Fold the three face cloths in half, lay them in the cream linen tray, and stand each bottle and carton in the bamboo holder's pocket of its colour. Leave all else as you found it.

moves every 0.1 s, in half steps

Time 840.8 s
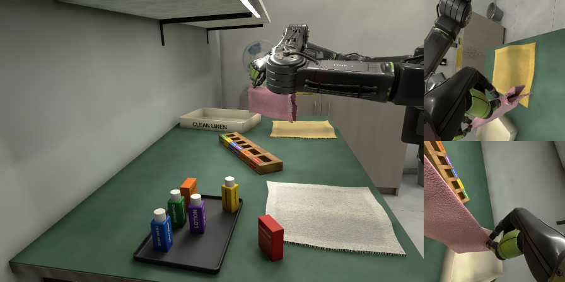C519 R542549569464589527421487440000t517536623i517551623m507545563r490543556l478542551e646534561 L573549527464589528421487440000t514463623i517447623m506455563r490457556l478458551e544522434

B533451535
B536447539
B537445541
B538443542
B540442543
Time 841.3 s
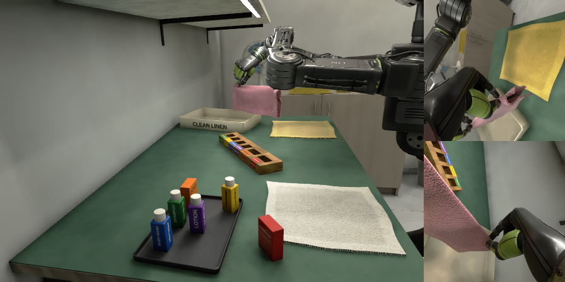C519 R526549585460589522431487429000t517536623i517551624m507545563r490543556l478542551e629534592 L562549548461589522431487429000t513463623i517447623m506455563r490457556l478458551e547522452

B540441543
Li508536476 B540442542
Lt508459476 B539443542
B537445540
B534448538
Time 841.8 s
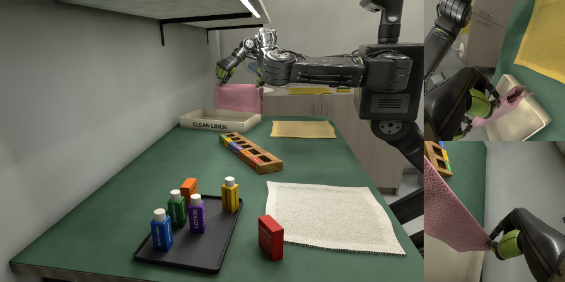C519 R505549600458589515443487419000t517536623i517551624m507545563r490543556l478542551e607534623 L547549569458589516443487419000t513462623i517447623m506455563r490457556l478458551e547522472

B532452535
B529456532
Li508537475 B525461528
B521467524
B517474519
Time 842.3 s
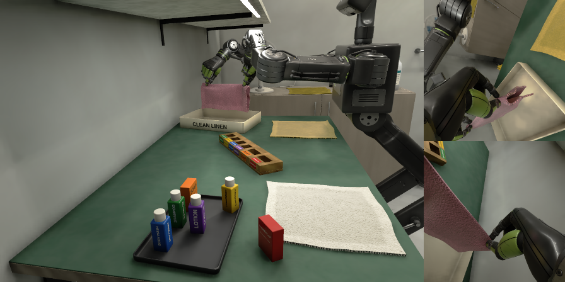C519 R489549609456589510453487413000t517536623i517551624m507545563r490543556l478542551e587534643 L534549583456589511453487413000t513462623i517447623m506455563r490457556l478458551e546522486

B513481514
B509487509
B504494505
hold
hold
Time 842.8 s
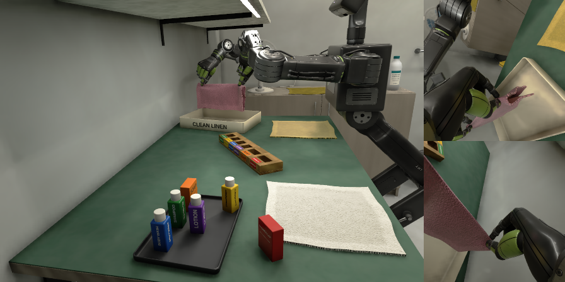C519 R485549611456589509455487412000t517536623i517551624m507545563r490543556l478542551e582534648 L531549586456589509455487411000t513462623i517447623m506455563r490457556l478458551e545522489

hold
hold
R500500502500500500500
hold
hold
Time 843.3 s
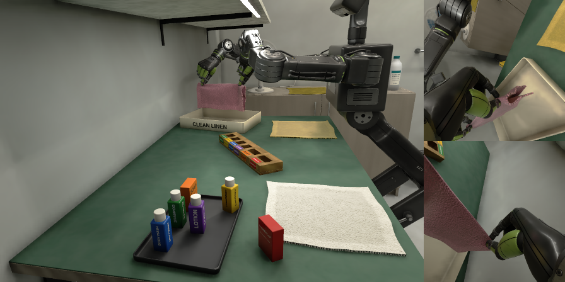C519 R485549610456589509455486412000t517536623i517551624m507545563r490543556l478542551e582534648 L531549586456589509455487411000t513462623i517447623m506455563r490457556l478458551e545522490

hold
L502498498
hold
hold
R494506487 L497508485
R486518469 L486520467
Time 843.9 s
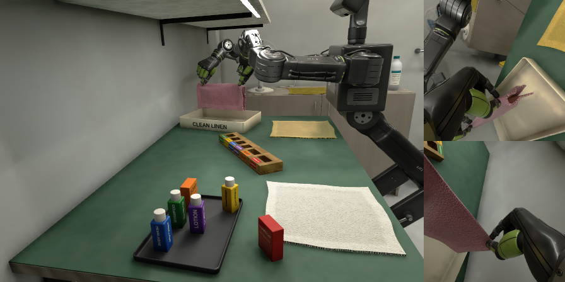C519 R484549610456589509455486412000t517536623i517551624m507545563r490543556l478542551e581534648 L530549585456589509455487411000t513462623i517447623m506455563r490457556l478458551e545523489

R477530449 L475532448
R469538437 L471540437
R468540435 L468544433
R467542437 L468544433
R478546457 L479550453
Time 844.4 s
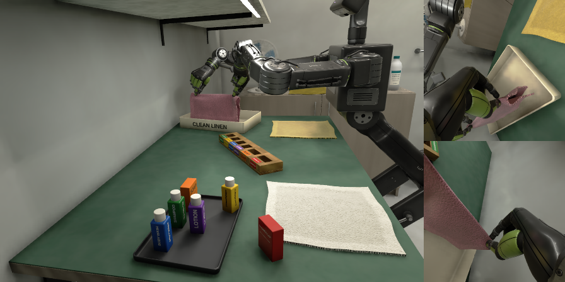C519 R476560594456589509455487411000t517536623i517551624m507545563r490543556l478542551e575537636 L522559570456589510455487411000t513462623i517447623m506455563r490457556l478458551e547531475

R493552482 L493556482e505524483
R510552514 L510556512
R521546539 L522548535498500502500
R525540548e525526539 L528544546
R527540550e527524540 L530544546
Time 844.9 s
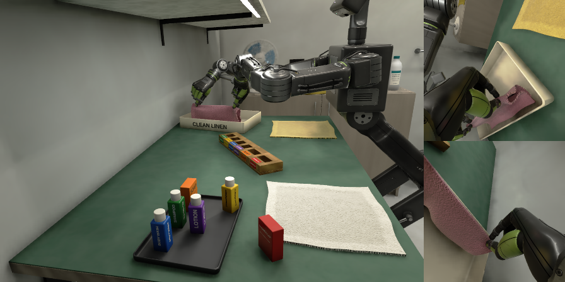C519 R478573598456589509455487412000t517536623i517551624m507545563r490543556l478542551e578545639 L523573573456589509456487411000t513462623i517447623m506455563r490457556l478458551e547536477

R528540546500500502500e529528538 L528542544
R526538544498500502500e530530534 L529544542498500502500
R523536541496500501500e529528528 L525542539497500504500
R521538539495498503500e528526526 L525542537495500503500
R521538537495498503500e528528522 L524542535495500503500
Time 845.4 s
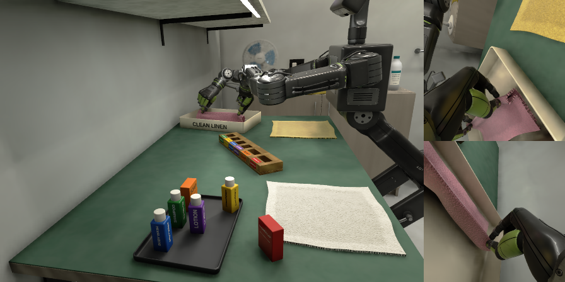C519 R484584609454589507456484412000t517536623i517551624m507545563r490543556l478542551e586553648 L529584584454589507456484412000t513462623i517447623m506455563r490457556l478458551e546541486

R522538535495498503500 L524542535495500503500
R520534532495498503500 L522538533495498503500
R519530530495500503500 L521534529495498503500
R513518519i509461473 L515524517
R507506507 L509512506
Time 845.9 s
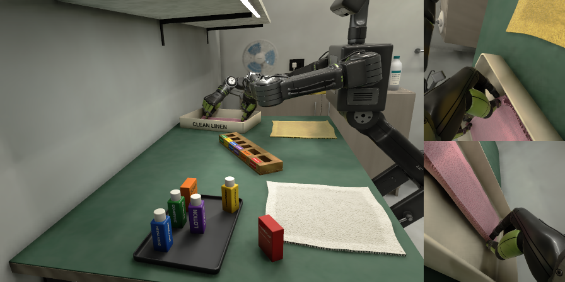C519 R488593617452588503457479412000t517536623i517552624m507545563r490543556l478542551e593559653 L534593592452588502458479412000t513462623i517447623m506455563r490457556l478458551e546544496

hold
hold
R502494502 L506496501
R505490507502500498500t503536481i507467480m500500501r500499501l500500501 L507490505502502498500t507465481i506531481m500500501r500500501l501501501
R508480512507500497500t500517494i502488494m500499505r500498504l501498503 L508482510507502497500t504485494i502512494m500502504r500503503l501502503
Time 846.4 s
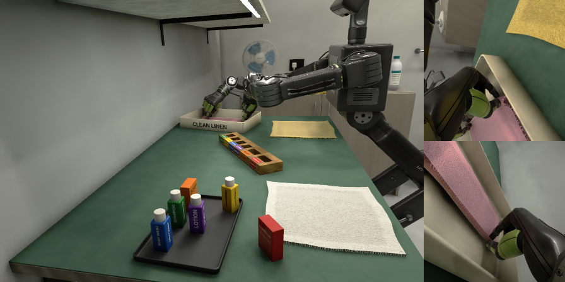C519 R489593618453588503457480412000t517535623i517551624m507545563r490543556l478542551e593559653 L534593593453588503457480412000t513463623i517447623m506455563r490457556l478458551e546544496

R508468512509502496500t498497500i499510501m500499510r500499506l501497506 L510470512509502496500t502505500i498492501m500503507r500502508l501502507
R507446507509502496500t498492501i498516502m500499506r500498506l501499504 L511448508507502495500t502510501i498486502m500501506r500502508l500501504
R504424501507502497500t498490501i498517502r500499503l500500503 L506426501507502497500t503512501i498484502m500500504
R503410493i499510501m500500502r500500502l500500502 L502412492504502499500t501508501i499491501m500500502l500500502
R503412482501502496500t500497500i500502500r500500502 L500412480501502496500i500498501m500500502r500500502
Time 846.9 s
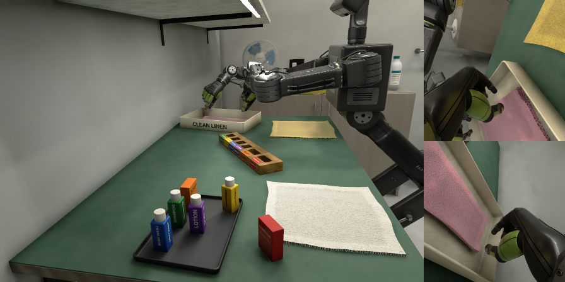C519 R490578620455589509455486412014t515527624i515568626m507543571r490541563l478539557e591551655 L536578594455589509455487412014t515473624i515432625m507457571r490460565l478460557e545539495

R505430454498504489500r500500502l500500502e474456487 L499430451498504491500i500501500m500500502
R507454424497506485500t500501500m499500502r500500502 L496456418496508487500t500499500m500500502l500500501
R506476407497510483500r500500502l501500502 L492478395497510483500i500501500m500500502l500500501
R507490402497510483500 L491492386496510481500m500499502e515508413
R507496402495510483500r500499501 L493498387494510480500e518504418
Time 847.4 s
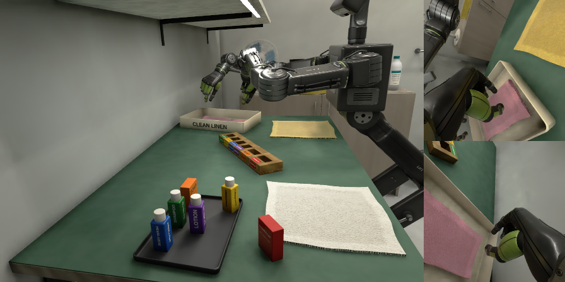C519 R491568601468594509448491415013t515527624i515567626m506543574r490541566l479539560e583542648 L534567573467594509448490415013t516473624i515432626m507457573r490460566l478460559e547536478

R508496404493510482500 L493498389494512480500l501501501e523508421
R508498404494512480500 L493500389494512480500e526512428
R506494403493512482500 L491498388494510480500e527504434
R508502404493512482500 L493502389491510482500
R508496406493512482500 L493500389491512482500
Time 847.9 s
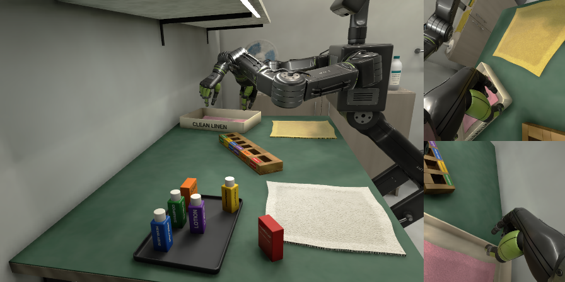C519 R493567575485599506438496422013t515527624i515567626m506543574r490540566l479539560e574539633 L533567543485599507438496421013t516473624i515433626m507457574r490460566l479461560e554537459

R508498406493510482500 L493500391491512482500
R507496410491510484500 L494500395491512482500
R506496426492510486500 L494500413490510486500
R506498446494508491500 L496500436492508488500e512492482
R505498474 L500500467
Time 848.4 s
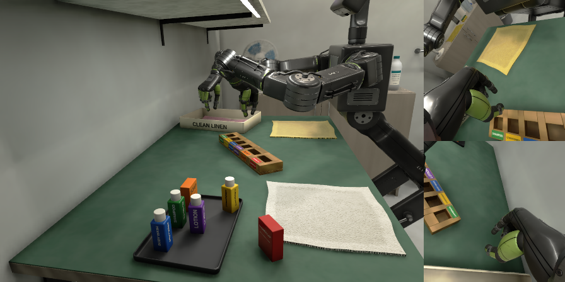C519 R495567552500600501430500428013t515527624i515567626m506543574r490540566l479539560e568537616 L531567518499600501430500428013t516473624i515433626m507457574r490460566l479461560e559537449

R503498494
L502498502
R504498501500500500500
R502498500
hold
